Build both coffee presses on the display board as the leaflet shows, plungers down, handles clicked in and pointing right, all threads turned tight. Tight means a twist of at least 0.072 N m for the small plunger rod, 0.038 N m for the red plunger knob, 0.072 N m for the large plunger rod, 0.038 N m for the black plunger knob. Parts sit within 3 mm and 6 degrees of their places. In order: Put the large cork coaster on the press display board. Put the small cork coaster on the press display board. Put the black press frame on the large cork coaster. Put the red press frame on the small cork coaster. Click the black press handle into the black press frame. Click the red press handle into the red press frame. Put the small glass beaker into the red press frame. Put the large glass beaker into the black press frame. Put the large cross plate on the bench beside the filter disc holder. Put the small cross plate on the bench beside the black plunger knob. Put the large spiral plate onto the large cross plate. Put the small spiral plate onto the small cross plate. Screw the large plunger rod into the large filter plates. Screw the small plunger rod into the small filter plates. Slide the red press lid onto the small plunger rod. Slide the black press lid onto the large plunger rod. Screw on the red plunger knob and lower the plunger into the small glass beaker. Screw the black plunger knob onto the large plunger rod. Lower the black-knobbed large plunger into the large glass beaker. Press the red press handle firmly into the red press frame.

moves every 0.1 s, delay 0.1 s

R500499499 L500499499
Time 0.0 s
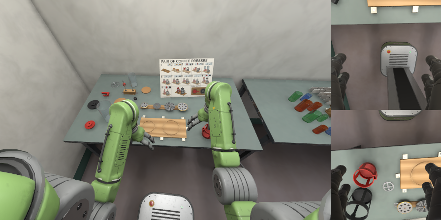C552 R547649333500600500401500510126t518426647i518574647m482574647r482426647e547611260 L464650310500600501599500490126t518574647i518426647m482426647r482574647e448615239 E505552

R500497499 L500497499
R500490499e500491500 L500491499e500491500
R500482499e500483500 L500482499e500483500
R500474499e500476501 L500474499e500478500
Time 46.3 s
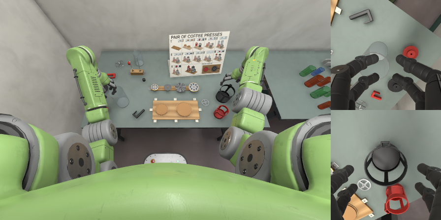C566 R606676365500600501584500445105t518439647i518560646m482560646r482440646e572602295 L414654342500600500413500451028t519524646i518480646m482481645r482520646e437615272 E500566

L479487499m500498501
hold
L500499499
hold
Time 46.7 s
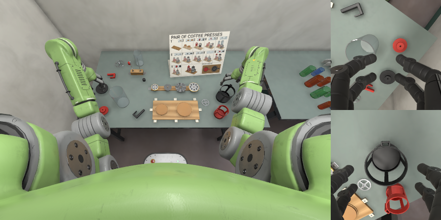C566 R606676365500600501584500445105t518439647i518560646m482560646r482440646e572602295 L404648343500600500413500450031t519524647i518477647m482476647r482524646e433610275 E500566

L500499499
hold
R499502499
R500515500
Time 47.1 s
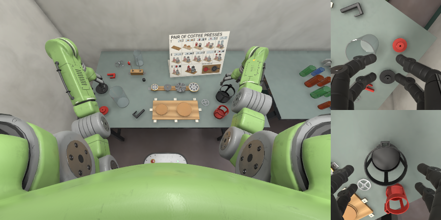C566 R606676365500600501584500445105t518439647i518560646m482560646r482440646e572602295 L404648343499600500413500450031t519524647i518477647m482476647r482524646e433610275 E500566

R500528500499500500500e503513507 Le501492499
R500530500e503515507
R500524499e502512504 Le500496501
R500512499
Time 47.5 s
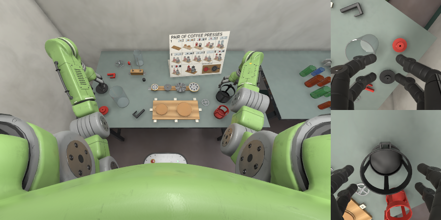C566 R606685365500600499584500445105t518439647i518560646m482560646r482440646e573605297 L404647343499600500413500451031t519524647i518477647m482476647r482524646e433608275 E500566

R500503498501501500500
hold
Rt500504500i500497500m500497500r500503500
Rt500510500i500491500m500491500r500509500
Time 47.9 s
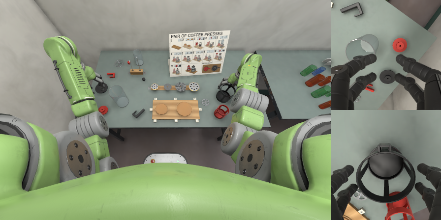C566 R606687365500600500583500445105t518439647i518560646m482560646r482440646e573606297 L404646343499600500413500450031t519524647i518477647m482476647r482524646e433607275 E500566

Rt500512500i500487500m500487500r500513500
Rt500509500i500489500m500489500r500511500
Rt500497500i500498500m500498500r500502500
Rt500499501i500492501m500492501r500508501
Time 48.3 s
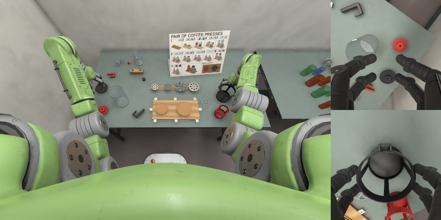C566 R606687365500600500583500445089t518448647i518552646m482553646r482448646e573606297 L404647343499600500413500450031t519524647i518477647m482476647r482524646e433607275 E500566

Rt500505501i500485501m500485501r500515501
Rt500510501i500480500m500480500r500521500
Ri500482500
Rm500483499
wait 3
R500492499
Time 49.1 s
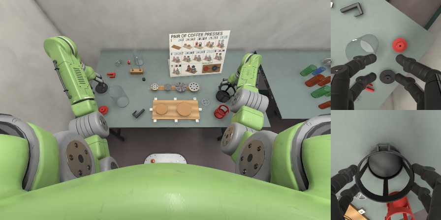C566 R606687365500600500583500445087t518446647i518550647m482550647r482447646e573606297 L404647343499600500413500450031t519524647i518477647m482476647r482524646e433607275 E500566

R497486498
R486484495500505500500
R472487489500511500500
R457487483500516500500
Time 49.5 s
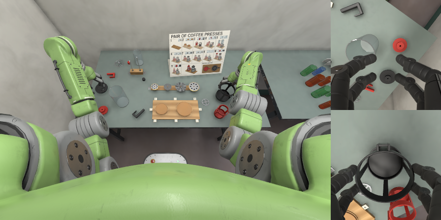C566 R602683364500600500581500441087t518446647i518550647m482550647r482447646e571606295 L404647343499600500413500450031t519524647i518477647m482476647r482524646e433607274 E500566

R446487479499520500500
R440489477499522500500
R440492478499523500500
R440496478499523501500
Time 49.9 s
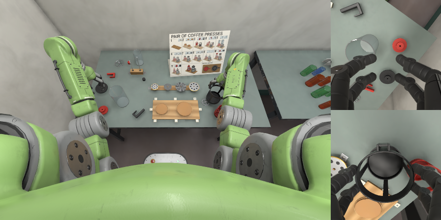C566 R581678356501600500561500421087t518446647i518550647m482550647r482447646e560612283 L404647343499600500413500450031t519524647i518477647m482476647r482524646e434607275 E500566

R440499478499523501500
R440500478500523501500
R440500478500523501500
R440500478499523501500
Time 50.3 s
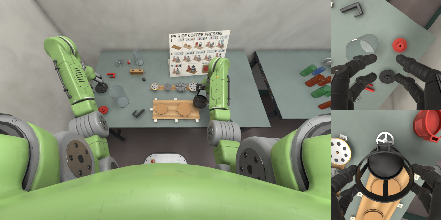C566 R556677348500600501533500405087t518446647i518550647m482550647r482447646e550618272 L404647343499600500413500450031t519524647i518477647m482476647r482524646e433607275 E500566

R442499478499522501500
R451499482500518500500
R463500486500514501500
R480500492499508501500
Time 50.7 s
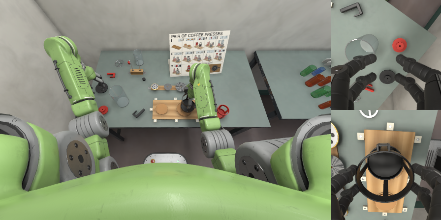C566 R534677340501600501505501400087t518446647i518550647m482550647r482447646e544621264 L404647343500600500413500450031t519524647i518477647m482476647r482524646e434607275 E500566

R494500496499503501500
R500500499
hold
R501500499
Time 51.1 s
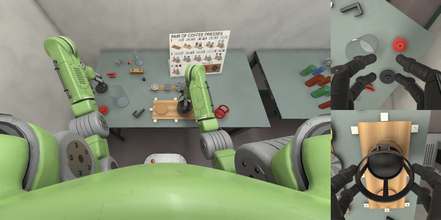C566 R531677339500600500500500400087t518446647i518550647m482550647r482447646e543622263 L404647343500600500413500450031t519524647i518477647m482476647r482524646e434607275 E500566

R502506499
R503513498501500500500
R502514498
R501511499t500507500i500488500m500488500r500516500
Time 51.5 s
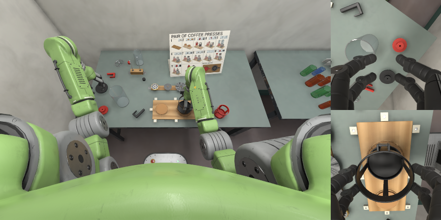C566 R532681339500600500500500400087t518446647i518550647m482550647r482447646e543623263 L404647343500600500413500450031t519524647i518477647m482476647r482524646e434607275 E500566

R500505500t500502500i500496500m500496500r500505500
Rt500499500i500501500m500501500r500499500
Rt500499500i500501500m500501500r500499500
Rt500498500i500501500m500501500r500498500
R501500499t500498500i500502500m500502500r500498500
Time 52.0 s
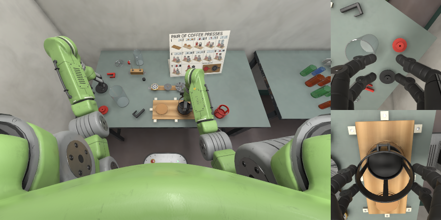C566 R531683339500600500500500400091t519445647i518552647m482552646r482445646e543624263 L404647343500600500413500450031t519524647i518477647m482476647r482524646e434607275 E500566

Rt500495500i500507500m500507500r500495500
Rt500495500i500508500m500508500r500494500
Rr500497500
Rm500503500
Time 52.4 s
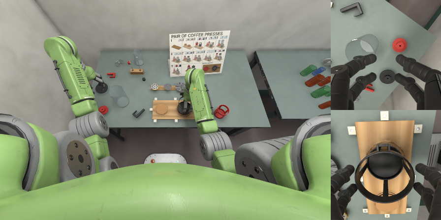C566 R532683339500600500500500400103t519440647i518558647m482558647r482439646e544624262 L404647343500600500413500450031t519524647i518477647m482476647r482524646e434607275 E500566

Rt500500499
Ri500501500
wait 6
R500498499
R500492499
R501485499500501500500t500504500i500498500m500497500r500504500
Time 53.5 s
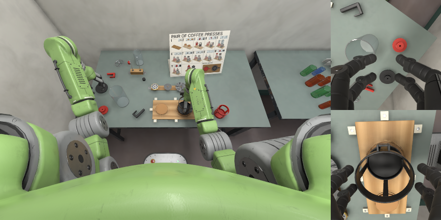C566 R531683339500600500500500400105t519439646i518560647m482560647r482440646e543624262 L404647343500600500413500450031t519524647i518477647m482476647r482524646e434607275 E500566

R504479498500505500500t500509500i500492500m500492500r500509500
R508478498500510500500t500512500i500489500m500488500r500512500
R515485497500521500500i500490500m500495500r500506500
R522494496500531500500i500496500m500495500r500505500
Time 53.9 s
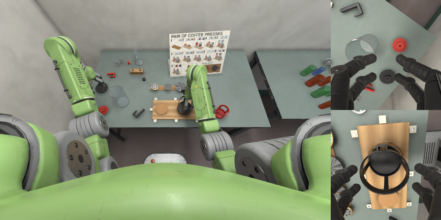C566 R533675339500600501493501400090t519448646i518554647m482553647r482447646e544622262 L404647343500600500413500450031t519524647i518477647m482476647r482524646e434607275 E500566

R527499495500537500500t500494500i500498500m500497500r500504500
R529500496500539500500t500499501i500492500m500489500r500511500
R529500496499540500500i500498500m500498500r500501500
R529500496499540500500t500504500i500496500m500497500r500502500
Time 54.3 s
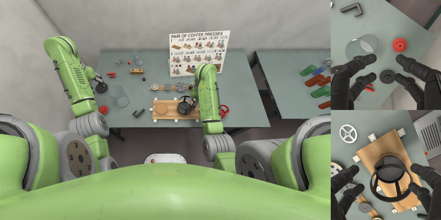C566 R543674337500600501447501415084t519448647i518547647m482547647r482454646e546623260 L404647343500600500413500450031t519524647i518477647m482476647r482524646e434607275 E500566

R528500495500539500500i500503500m500504500r500496501
R528500495500539499500m500503500
R528500495500540499500t500501500r500497500
R528500495500540500500
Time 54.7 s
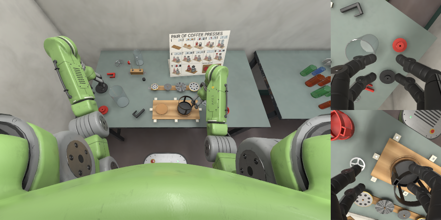C566 R554674336500600501410500457079t519452647i518547647m482547647r482453647e548625260 L404647343500600500413500450031t519524647i518477647m482476647r482524646e434607275 E500566

R528501496500540500500
R529503496500539500500
R528505495500539500500
R528505495500539500500e506501502
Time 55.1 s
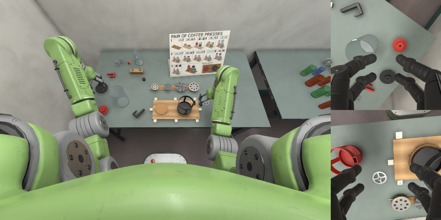C566 R566675334500600500401500513079t519452647i518548647m482547647r482452647e550628260 L404647343500600500413500450031t519524647i518477647m482476647r482524646e433607275 E500566

R528505495500540499500
R528505496500540499500
R528505496500540500500
R528505495500540500500
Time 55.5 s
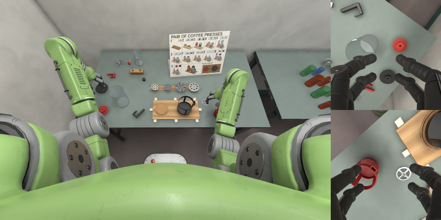C566 R577678333500600500423500564079t519452647i518548647m482547647r482452647e553629261 L404647343500600500413500451031t519524647i518477647m482476647r482524646e433607275 E500566

R528505495500540500500
R528505496500538499500
R524504496500532499500
R517503496500525500500
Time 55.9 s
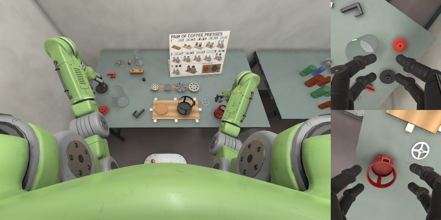C566 R589680331500600500470500595079t519452647i518548647m482547647r482452647e556631262 L404647343500600500413500450031t519524647i518477647m482476647r482524646e433607275 E500566

R509501497500514500500
R503500499
hold
hold
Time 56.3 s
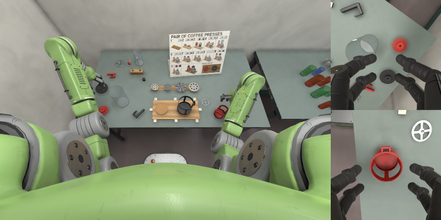C566 R593681330500600500493500600079t519452647i518548647m482547647r482452647e558632263 L404647343499600500413500450031t519524647i518477647m482476647r482524646e433607275 E500566

R500499499500500500500
hold
R500508499
R499523499
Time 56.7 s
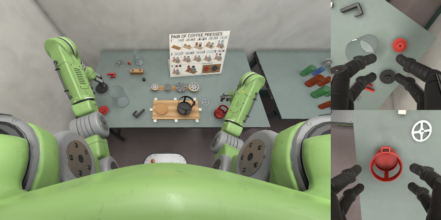C566 R594681330500600500492500600079t519452647i518548647m482547647r482452647e558632263 L404647343500600500413500450031t519524647i518477647m482476647r482524646e433607275 E500566

R499531499
R499528500501500500500
R500518500
hold
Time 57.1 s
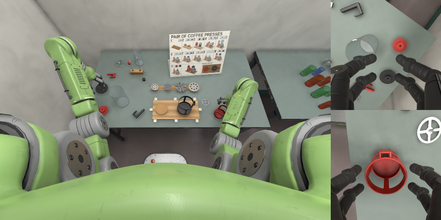C566 R593693330500600500492500600079t519452647i518548647m482547647r482452647e557634262 L404647343499600500413500450031t519524647i518477647m482476647r482524646e433607275 E500566

R500500499
hold
Rt500506500i500495500m500495500r500506500
Rt500511500i500489500m500489500r500511500
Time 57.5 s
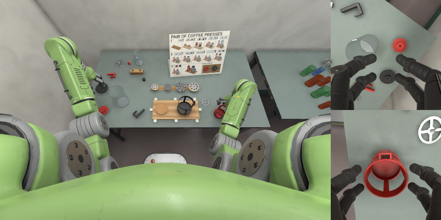C566 R593693330500600500492500600079t519453647i518548647m482547647r482452647e557635262 L404647343499600500413500450031t519524647i518477647m482476647r482524646e433607275 E500566

Rt500511500i500488500m500488500r500512500
Rt500502500i500498500m500498500r500502500
Rt500503499i500495499m500493499r500506499
Rt500508498i500488498m500486498r500513498
Rt500512498i500483497m500482497r500518497
hold
Ri500485498r500516498
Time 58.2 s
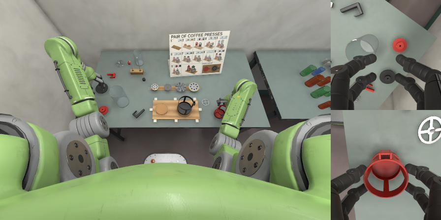C566 R593693330500600500492500600061t519462646i518539646m482539646r482461646e557635262 L404647343499600500413500450031t519524647i518477647m482476647r482524646e433607275 E500566

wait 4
R501500499
hold
hold
hold
R500492500
R498484500500499500500
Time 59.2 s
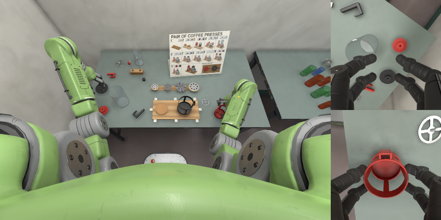C566 R593694330500600500492500600061t519462646i518539646m482539646r482461646e557635262 L404647343500600500413500450031t519524647i518477647m482476647r482524646e433607275 E500566

R489476503500490500500
R478471505500480500500
R467466508500470500500
R459464510500463500500
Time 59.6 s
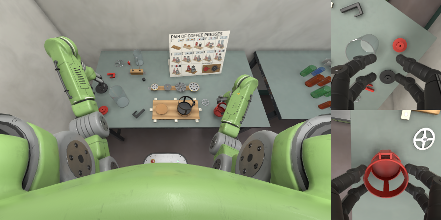C566 R589685332500600500479500598061t519462646i518539646m482539646r482461646e556633262 L404647343499600500413500450031t519524647i518477647m482476647r482524646e433607275 E500566

R455463511500460500500
R456464510499461500500
R462470507499467501500
R469476503500474501500
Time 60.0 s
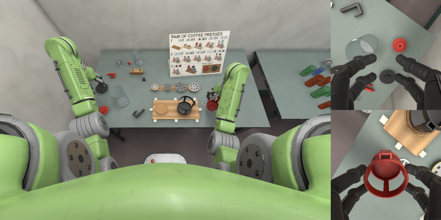C566 R572670337501600500432500573061t519462646i518539646m482539646r482461646e553628264 L404647343499600500413500450031t519524647i518477647m482476647r482524646e434607275 E500566

R472479502500476501500
R471480502500475501500
R473485501500477500500
R474492500500479500500
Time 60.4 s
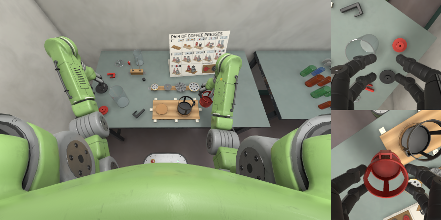C566 R559661338500600500410500543061t519462646i518539646m482539646r482461646e550622265 L404647343499600500413500450031t519524647i518477647m482476647r482524646e433607275 E500566

R469497500500474500500
R461499500500467501500
R456500500500462501500
R453500499499460500500
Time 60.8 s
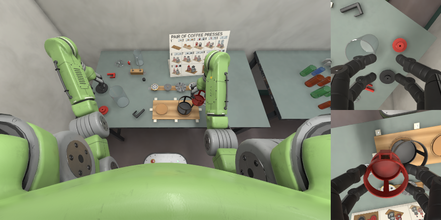C566 R546659339500600500400500507061t519462646i518539646m482539646r482461646e546620265 L404647343499600500413500450031t519524647i518477647m482476647r482524646e434607275 E500566

R453499499500460500500
R453499499500460501500
R453500500500460501500
R453500500500460501500
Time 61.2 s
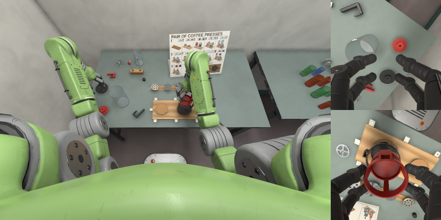C566 R527659339501600500412500452061t519462646i518539646m482539646r482461646e542618266 L404647343499600500413500450031t519524647i518477647m482476647r482524646e434607275 E500566

R458501499500464501500
R464504499501468501500
R472512499501475501500
R476523499500478501500
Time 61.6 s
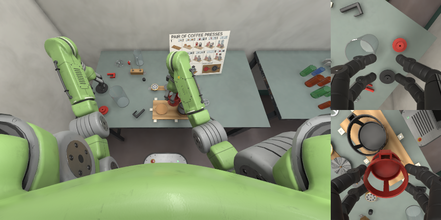C566 R509660339501600500448500414061t519462646i518539646m482539646r482461646e536616269 L404647343500600500413500450031t519524647i518477647m482476647r482524646e434607275 E500566

R474537499500476501500e491505503
R471547499500473501500
R473545499501476501500
R479536499501481501500
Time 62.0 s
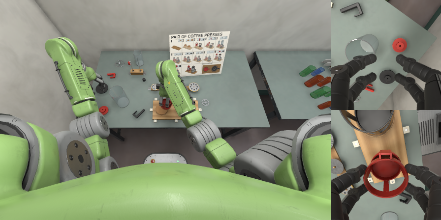C566 R498675340501600499481499402061t519462646i518539646m482539646r482461646e532619271 L404648343500600500413500450031t519524647i518477647m482476647r482524646e434608275 E500566

R489519499501489501500
R497506499
hold
hold
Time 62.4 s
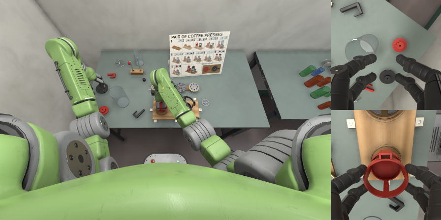C566 R492685339500600499500499400061t519462646i518539646m482539646r482461646e530621272 L404648343500600500413500450031t519524647i518477647m482476647r482524646e434608275 E500566

hold
hold
R502500500
hold
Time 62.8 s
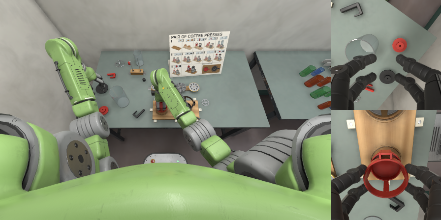C566 R492685340500600500500500400061t519462646i518539646m482539646r482461646e530621272 L404648343500600500413500450031t519524647i518477647m482476647r482524646e434608275 E500566

R502499499
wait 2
R501506498
R500513498501499501500
R500514497
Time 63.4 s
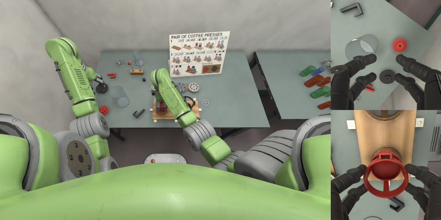C566 R492685340500600500499500400061t519462646i518539646m482539646r482461646e530622272 L404648343500600500413500450031t519524647i518477647m482476647r482524646e434608275 E500566

R501510499t499508499i501489499m501488499r501512499
R501505499t500503500i500496500m500496500r500504500
R501501499t500499500i500501500m500501500r500499500
Rt500499500i500501500m500501500r500499500
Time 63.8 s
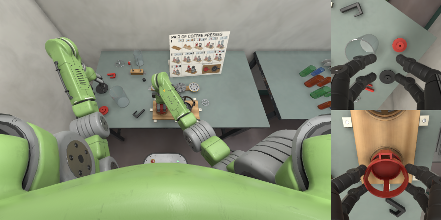C566 R492690339499600501500501400062t519461646i518539646m482540647r482460647e530623272 L404648343500600500413500450031t519524647i518477647m482476647r482524646e434608275 E500566

Rt500498500i500502500m500502500r500498500
Rt500498500i500502500m500502500r500498500
Rt500494500i500506500m500506500r500495500
Rt500493500i500507500m500506500r500493500
Ri500505500r500495500
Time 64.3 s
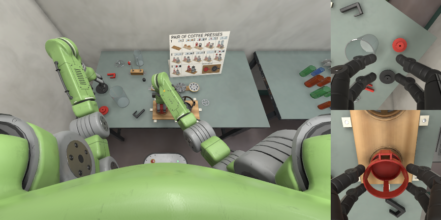C566 R492690339499600500500500400069t519457646i518543646m482543646r482457647e530623271 L404648343500600500413500450031t519524647i518477647m482476647r482524646e434608275 E500566

Rm500502500
hold
hold
L503501499500502500500t500497500i500503500m500503500r500498501
R501499499 L514509497500509500500t500497499i500503499m500504499r500498500
